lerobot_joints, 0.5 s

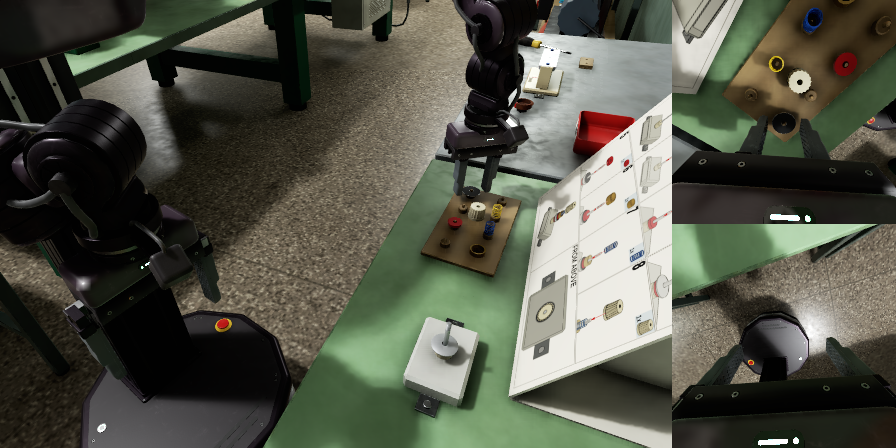R joints -12 -9 -11 119 -30 -112 38, 362 -100 119, 0 0 -100, 0 -100 0, 110. L joints 83 59 -122 74 -53 6 65, 470 449 33, 0 0 -100, -68 -73 0, 42. Torso joints 797. Base. Camera 696 -209 490, -50 59 -63, 79 62 -4
{"right_j1.pos": -11.6, "right_j2.pos": -9.2, "right_j3.pos": -11.0, "right_j4.pos": 119.4, "right_j5.pos": -30.4, "right_j6.pos": -112.4, "right_j7.pos": 37.6, "right_grip.pos": 100, "left_j1.pos": 83.2, "left_j2.pos": 58.9, "left_j3.pos": -121.6, "left_j4.pos": 73.9, "left_j5.pos": -52.9, "left_j6.pos": 6.0, "left_j7.pos": 64.9, "left_grip.pos": 38, "t1.pos": 797.2, "forward.pos": 0.0, "left.pos": 0.0, "turn_left.pos": 0.0}

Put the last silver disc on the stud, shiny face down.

{"right_j1.pos": -11.6, "right_j2.pos": -9.2, "right_j3.pos": -11.0, "right_j4.pos": 119.4, "right_j5.pos": -30.4, "right_j6.pos": -112.4, "right_j7.pos": 37.6, "right_grip.pos": 100, "left_j1.pos": 82.5, "left_j2.pos": 58.5, "left_j3.pos": -121.4, "left_j4.pos": 73.2, "left_j5.pos": -52.6, "left_j6.pos": 6.3, "left_j7.pos": 65.3, "left_grip.pos": 25, "t1.pos": 797.2, "forward.pos": 0.0, "left.pos": 0.0, "turn_left.pos": 0.0}
